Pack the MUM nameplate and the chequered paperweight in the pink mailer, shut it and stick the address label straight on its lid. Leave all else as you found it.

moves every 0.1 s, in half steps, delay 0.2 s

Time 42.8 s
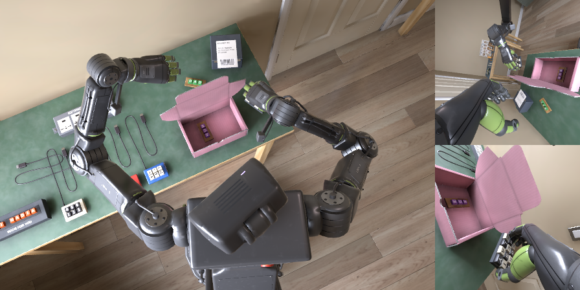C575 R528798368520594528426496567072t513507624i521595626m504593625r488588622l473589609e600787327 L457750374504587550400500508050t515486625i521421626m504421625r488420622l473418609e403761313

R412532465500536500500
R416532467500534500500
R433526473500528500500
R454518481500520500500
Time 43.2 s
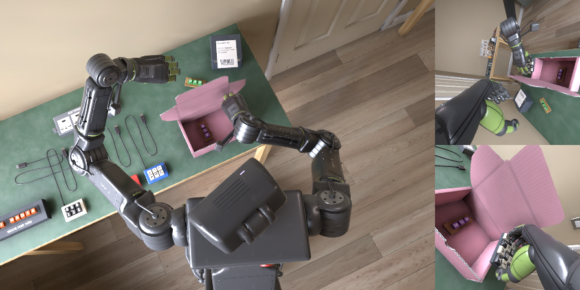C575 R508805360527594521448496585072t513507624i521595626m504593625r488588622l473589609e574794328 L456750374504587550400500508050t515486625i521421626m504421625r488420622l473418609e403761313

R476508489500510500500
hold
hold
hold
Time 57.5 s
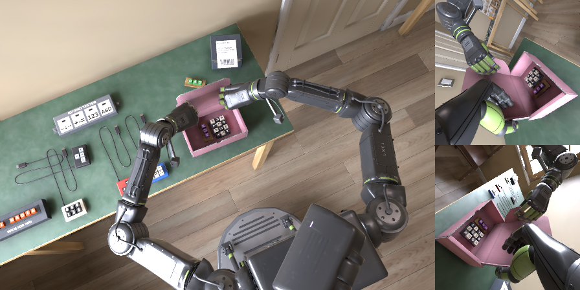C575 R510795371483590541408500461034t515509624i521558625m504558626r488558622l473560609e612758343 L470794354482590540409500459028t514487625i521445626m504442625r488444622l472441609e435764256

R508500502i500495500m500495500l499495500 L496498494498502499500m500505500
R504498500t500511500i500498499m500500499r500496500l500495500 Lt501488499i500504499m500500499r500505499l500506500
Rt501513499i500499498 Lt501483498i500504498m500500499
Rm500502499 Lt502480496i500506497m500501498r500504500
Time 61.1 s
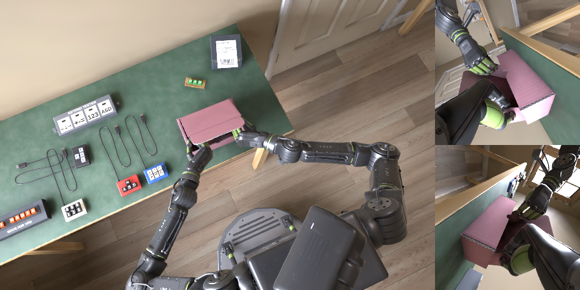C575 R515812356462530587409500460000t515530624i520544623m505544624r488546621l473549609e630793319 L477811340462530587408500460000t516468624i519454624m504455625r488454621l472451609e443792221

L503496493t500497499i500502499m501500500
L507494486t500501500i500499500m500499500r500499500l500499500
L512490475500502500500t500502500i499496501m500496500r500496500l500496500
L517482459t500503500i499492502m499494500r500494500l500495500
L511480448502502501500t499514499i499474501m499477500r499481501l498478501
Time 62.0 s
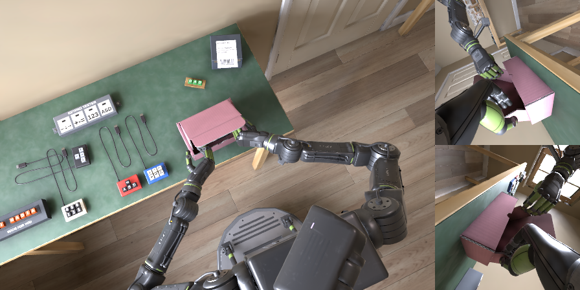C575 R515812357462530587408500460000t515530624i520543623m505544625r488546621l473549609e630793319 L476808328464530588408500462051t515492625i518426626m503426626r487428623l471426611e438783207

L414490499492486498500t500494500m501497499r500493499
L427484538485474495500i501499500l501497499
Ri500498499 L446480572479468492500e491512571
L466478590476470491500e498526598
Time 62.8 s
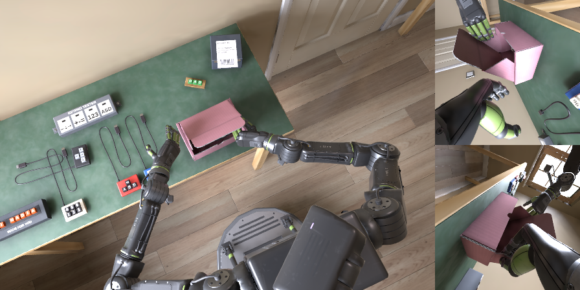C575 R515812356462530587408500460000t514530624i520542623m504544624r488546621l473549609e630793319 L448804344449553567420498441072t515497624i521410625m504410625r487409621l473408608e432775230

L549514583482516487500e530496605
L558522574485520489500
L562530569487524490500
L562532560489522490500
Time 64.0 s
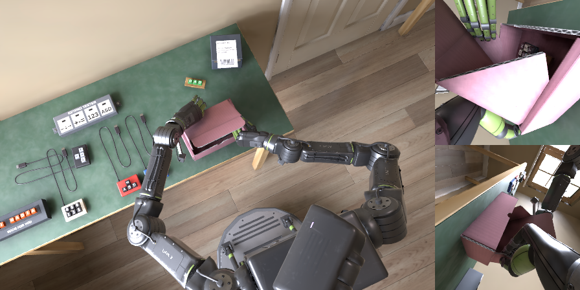C575 R515812356462530587408500460000t514530624i520543623m504544624r488546621l473549609e630793319 L471819371475575561408500462072t515497624i521410625m504410625r487409621l473408608e445778261

R503496493t500503499m500499499
R508494484500498500500t500499500i500501500m500501500r500501500l500501500
R513490473t500497500i500503501m500503500r500504500l500504500
R522486457500496500500t500495500i500505501m500505500r500506500l500505500
R534482452500494500500t501496500i500517503m500512501r500512500l500510500
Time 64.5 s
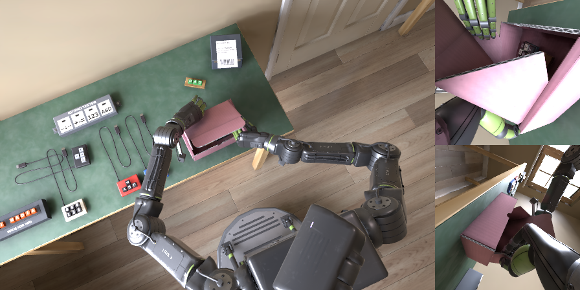C575 R516811353461530587409500459002t514527624i520543623m504546624r488547621l473551609e632793318 L471819371475576561408500462072t515497624i521410625m504410625r487409621l473408608e445778261

R556486480t501498500m500513501r500511500
R579492515502498501500t501504501i501512501r500508501l500506500
R592496535499498502500t500507501i501505500l499504500 L503498499505500503500
R591498532495496502500t500508500r500502500 L503498499511500505500t500500501
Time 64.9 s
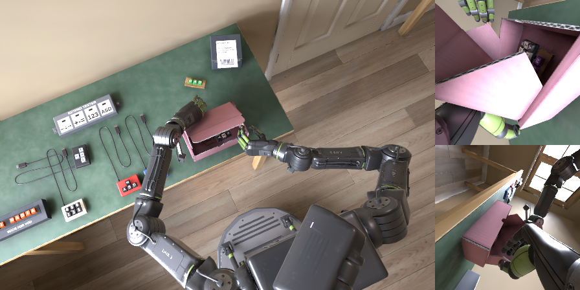C575 R526809348458530586410500456019t515524624i520557626m504558625r488559621l473560609e645787314 L471819371475576561408500462072t515497624i521410625m504410625r487409621l473408608e445778261

R561498498483488508500 L502498496516500508500
R527500462472480513500l500501500 L501498494521500508500
R503498442465476514500 L501500494523500508500
R491496438461478513500t500501500 L499498497522500510500
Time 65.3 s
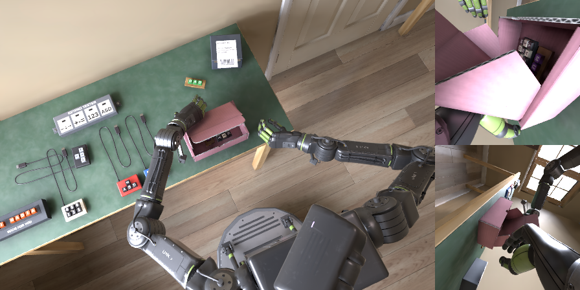C575 R541809351451536579413492451013t515532624i521560626m504560625r488561621l472563609e658776310 L472818371472569567407500462072t515497625i521410625m504410625r487409621l473408608e444780258

R484490440460482510500 L499498497520500509500
R482484440458484509500 L500498496518500509500
R478478443457488506500 L500500496514500507500t500500499
R474472448456490504500 L501504494511500505500
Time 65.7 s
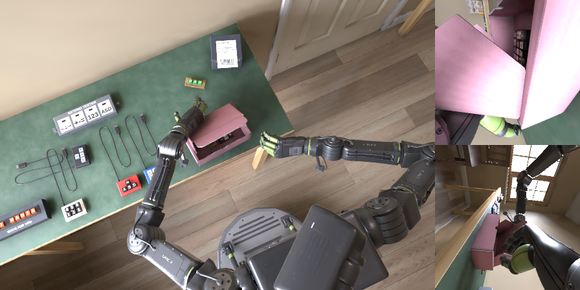C575 R538808335435553554424465444012t515533624i521560626m504560625r488561621l473563609e659769314 L471817371468555577408500462072t515497625i521410625m504410625r487409621l473408608e444783254

R461466455455496501500
R453460464456502495500
R446456474457508488500
R442454482458512487500
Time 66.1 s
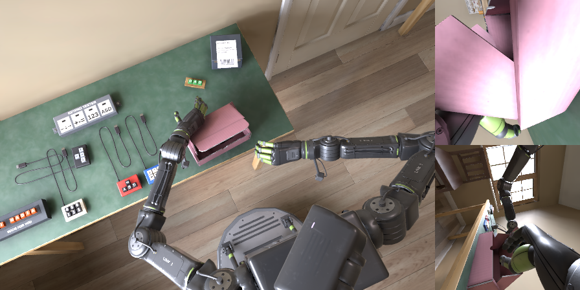C575 R532803326433566535426449455012t515533624i521560626m504560625r488561621l473563609e653765323 L471816371467551580408501462072t515496624i521410625m504410625r487409621l473408608e444784252

R444456487463518485500
R450458494466524482500
R455462501470530484500 Lt500500501
R459466507474534485500
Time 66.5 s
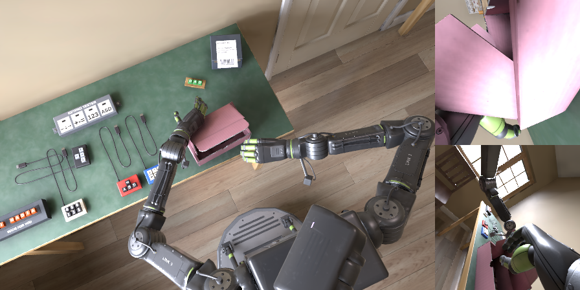C575 R520794322445581519417448480012t515533624i521560626m504560625r488561621l473563609e639763333 L471817371467551580408501461072t515497624i521410625m504410625r487409621l473408608e445784252

R463470513477538487500
R465474519481540493500e427510519 Lt501500500
R468480520483542499500
R472484522486544502500
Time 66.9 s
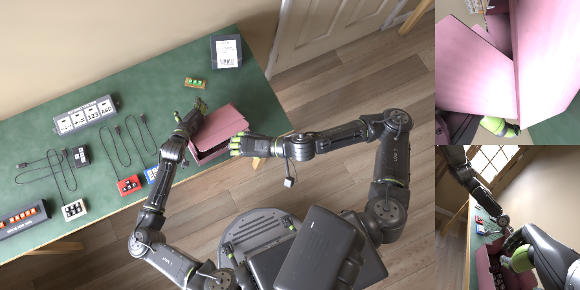C575 R512788324458590515411456514012t515533624i521560626m504560625r488561621l473563609e623766338 L471817371467551580408501461072t515497625i521410625m504410625r487409621l473408608e445784252

R476492524489544506500 L502504496
R476502527490544511500r499504502
R479514530491544514500
R479524530492542516500m500503502r498509505
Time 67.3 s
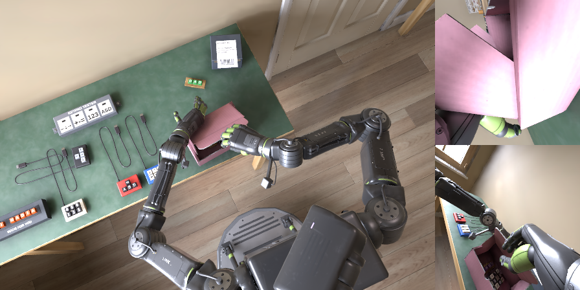C575 R505784329460589520425455549011t515533624i521560626m504558624r488554618l473563609e611773338 L471816371467551579408501461072t516497625i521410625m504410625r487409621l473408608e445784253

R478534527494540522500m499507503r498512506 Lt499500500
R479542521497536525500m499509504r498512505e475558464
R486554507498528523500i500501500m499509503r499511504e490556460
R496564494500520520500m500506503r499507502e503556455
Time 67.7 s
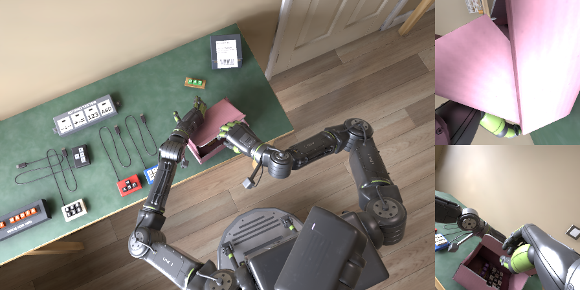C575 R501787334454584529449448568011t515533624i521560626m504557624r487559621l473563609e603785332 L471817371467551580408501461072t515497625i521410625m504410625r487409621l473408608e445784253

R507572481501510512500r501500500e517548459
R513576473r501495498e522538466
R512576475503498499500m500499500r501494498e524528472
R509574482504498500500m500498499e524524472 Li501499500
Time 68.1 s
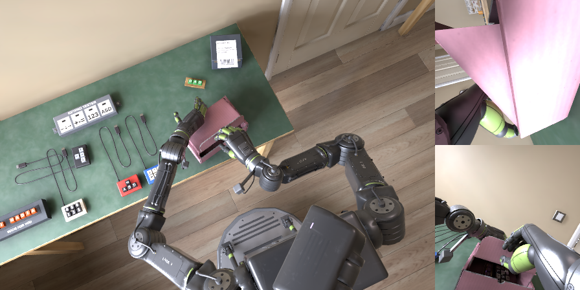C575 R501799332448577536465442574015t515533624i521560625m504565627r487566624l473563609e605795323 L471817371467550580408501462072t515497625i520410625m504410625r487409621l473408608e445785252

R508564488509500504500m500497498e522522473
R507560490514500507500m500497498e519522474
R504550495524500511500e514520476
R502540501529500514500 Li502500500
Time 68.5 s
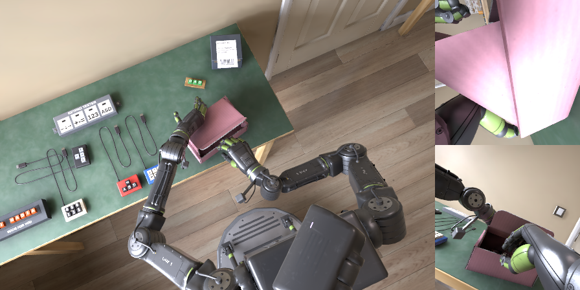C575 R502814329446574540466437570013t515533624i521561625m504562626r487562622l473563609e609800317 L471817371467550580408501462072t515497625i520409625m504410625r487409621l473408608e445785252

R501528503525500512500m500499500
R500516500518500509500
hold
hold
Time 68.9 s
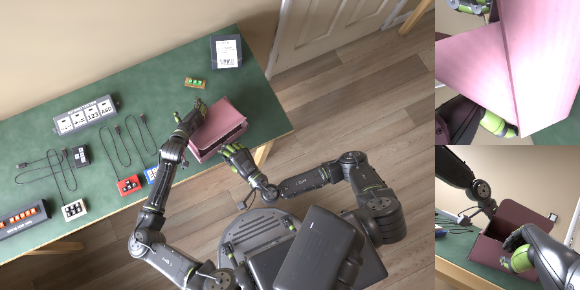C575 R502822330440560553472423557013t515533624i521561625m504561625r487561622l473563609e610803313 L471817371467550580408501462072t515497625i521410625m504410625r487409621l473408608e445785252

R502498501
hold
hold
hold
hold
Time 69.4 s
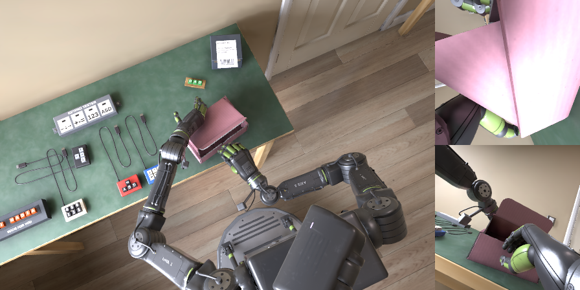C575 R502822330440559554473421556013t515533624i521561625m504560625r487561622l473563609e610803313 L471817371467550580408501462072t515497625i521410625m504410625r487409621l473408608e445785252

R502498501 Li501500500
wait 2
R503498499
hold
R506490492
R512476479
R519468465
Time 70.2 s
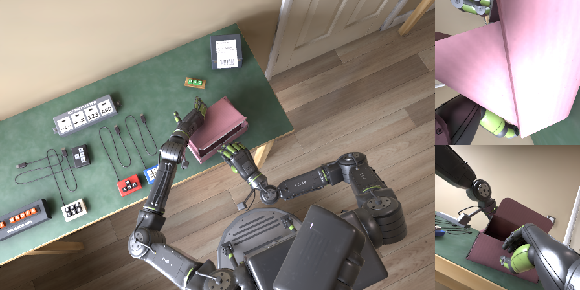C575 R502822330440559554473421556013t515533624i521561625m504560625r487561622l473563609e611803313 L471817371467550580408501462072t515497625i521410625m504410625r487409621l473408608e445785252

R524468454
R517474446495498497500e502508490
R500478443481498493500e485510491
R484482448472498489500e468512487
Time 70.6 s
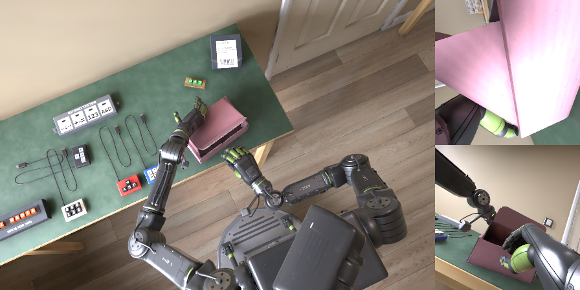C575 R506816322440560553473422556013t515533624i521561625m504560625r487561622l473563609e613805311 L471817371467550580408501462072t515497625i521410625m504410625r487409621l473408608e445785252

R474486457468498487500e458512487
R476490467470496488500e458508491
R482492476477498492500e468504494 Li500500501
R491496487486498496500
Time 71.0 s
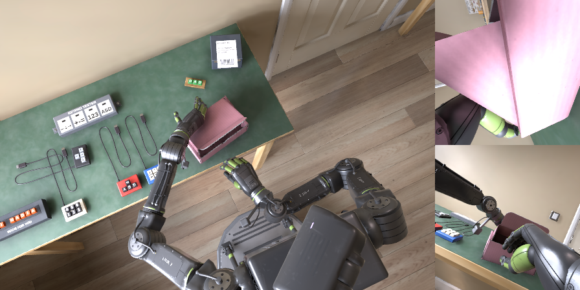C575 R502813311444574538466438570013t515533624i521561625m504560625r487561622l473563609e605807308 L471817371467550580408501462072t515497625i521410625m504410625r487409621l473408608e445785252

R496496494 Li500501500
R501498498498500499500
R503498499
Li501500500
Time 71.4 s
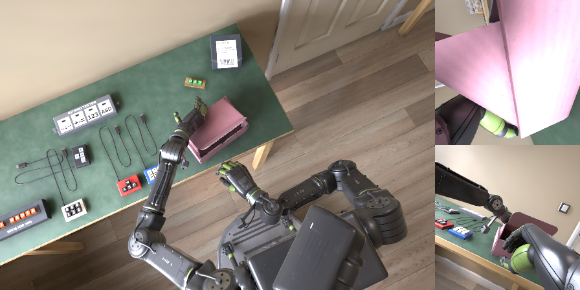C575 R500813308447579531463446575013t515533624i521561625m504560625r487561622l473563609e602807308 L471817371467550580408501462072t515497625i520410626m504410625r487409621l473408608e445785252

R499488506
R492472521
R486468531
R485478533 L503500499496502500500i502500500
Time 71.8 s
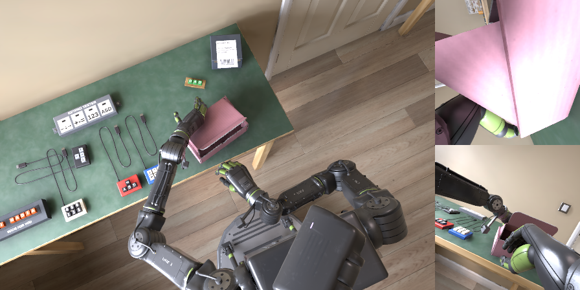C575 R499812309447579531463446575013t515533624i521561625m504560625r487561622l473563609e601807309 L471817371467550580408501462072t515497625i520410626m504410625r487409621l473408608e445785252

R486492533 L502500501486502496500
R486504535e496488518 L500502500477500492500
R486512535e498488519 L502500501472500489500i501500500
R486512533498500499500e498490514 L502500501472500489500
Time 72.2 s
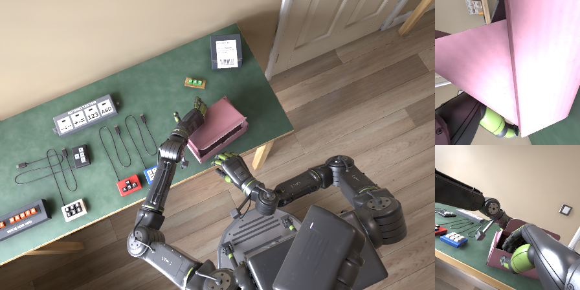C575 R496808317447579531463446575013t515533624i521561625m504560625r487561622l473563609e599804313 L471818371469557576407501462072t515497625i521410625m504410625r487409621l473408608e444782255

R485512533496500498500e495490511 L502498501476500491500
R485512533495500497500e492490512 L502496501481500493500
R486512531493500497500e491490514 L502496501489500495500
R488510530491500496500 Li499500500
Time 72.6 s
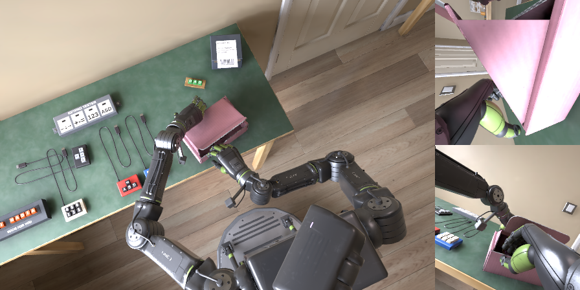C575 R492812325448580529462448576013t515533624i521561625m504560625r487561622l473563609e598802315 L471819371474573563407500462072t515497625i522410625m504410625r487409621l473408608e445777261

R489506528491500496500
R488504525492500498500
R493502519494500499500
R498500508
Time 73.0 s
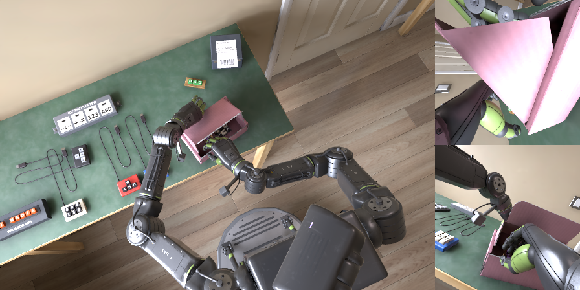C575 R489814331451584523461454580013t515533624i521561625m504560625r487561622l473563609e596800318 L471819371476575561407501462072t515497625i521410625m504410625r487409621l473408608e445777261

hold
hold
hold
R505494498t498500500
R508486493 L502498496499500502500
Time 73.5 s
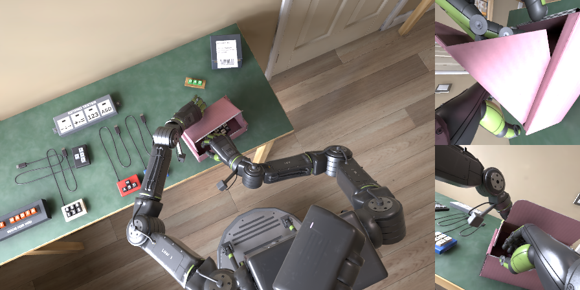C575 R488815333451584522460456581013t516533624i521561625m504560625r487561622l473563609e596799318 L471819371475575561408501462072t515497625i521410625m504410625r487409621l473408608e445777261

R515484483 L501498494499494502500
R524484473 L498498490500486500500i501500500
R537482458t501500500e519502498 L499496488500482500500
R549474448501500498500 L497496488502482501500
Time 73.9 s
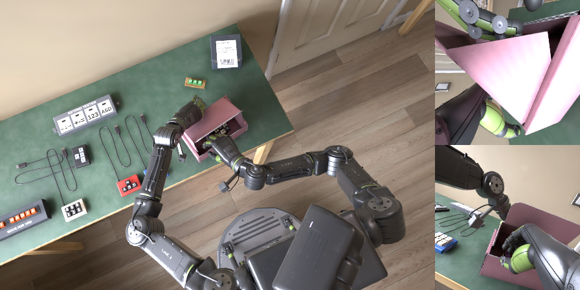C575 R492812329451584522461456581013t514533624i521561625m504560625r487561622l473563609e597800318 L470819370471576559411500455072t515497625i521410625m504410625r487409621l473408608e444777260

R554456455495496496500 L498498486503482504500
R551434471490492493500 L499498488506482505500
R544416492487490490500e499464539 L502496492514488509500
R533410509486490487500e488450549 L502496496518496513500
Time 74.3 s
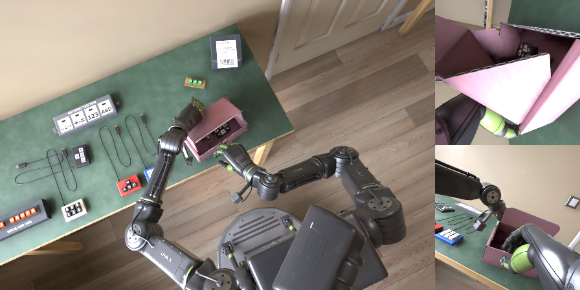C575 R502803321453586518457460581013t515533624i521561625m504560625r487561622l473563609e602799319 L469819367462574556417500445072t515497625i521410625m504410625r487409621l473408608e444780257

R517412530484488486500e480442552 L502498496520500514500
R500420547484488488500 L502498496522502515500
R490438549487490490500 L503500495521502517500t501500500
R490454540492494494500 L503502495519500516500i499500500
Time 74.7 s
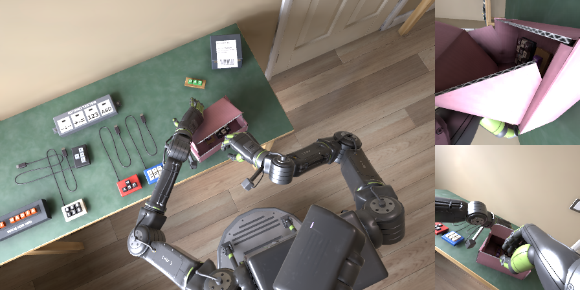C575 R506785327460592504448474581013t515533624i521561625m504560625r487561622l473563609e598788329 L469817367455561566418501443072t514497625i522410625m504410625r487409621l473408608e445785252

R495476520495496497500 L504502495516500512500
R498492504 L503502495514500509500t501500499
L502504496508500506500
hold
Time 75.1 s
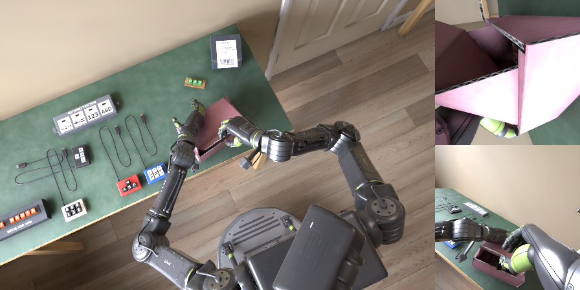C575 R504779332463593498444480580013t515533624i521561625m504560625r487561622l473563609e596783333 L469817367450549572418500443072t515496624i520410625m504410625r487409621l473408608e447790249

Li501500500
hold
R498500504
R487508523497500496500 Lt501501501
R475520544492500494500
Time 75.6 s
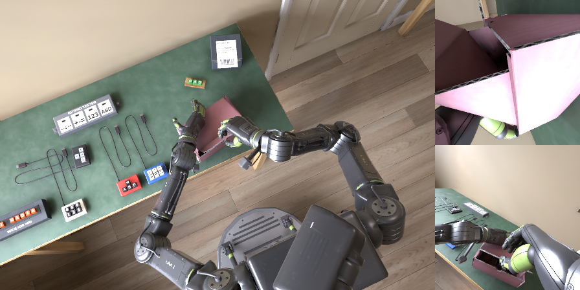C575 R503780333464593498444480580013t515533624i521561625m504560625r487561622l473563609e596783333 L469816367450547572418500443072t515496624i521410625m504410625r487409621l473408608e448791248

R471536548492500494500
R476550542
R488560521501502503500
R503562499505502504500
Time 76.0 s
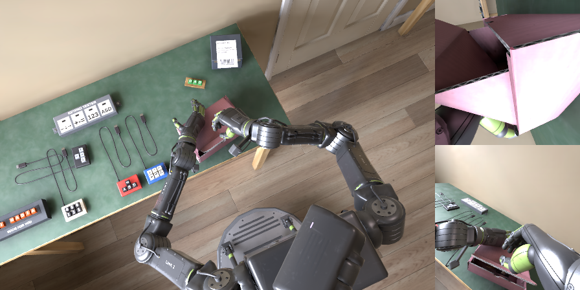C575 R498789343467594494443486581013t515533624i521561625m504560625r487561622l473563609e594783332 L469816367450547572418500443073t515497625i521409625m504410625r487409621l473408608e448791248

R517558479510500507500e541536475 Lt500499500
R526556468515500509500e552540469
R527554466520500514500e556546460 Li501501500
R524552467525502518500e559548450
